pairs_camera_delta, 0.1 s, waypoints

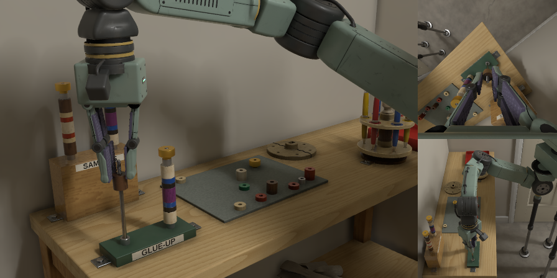R -126 37 665, 2 95 30, -100 1 4, 18. Camera 374, -2 -95 -30

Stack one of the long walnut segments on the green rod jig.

position x=+1 y=+58 z=+18 rotation rx=-0.1 ry=+0.1 rz=-0.2 grip=-18
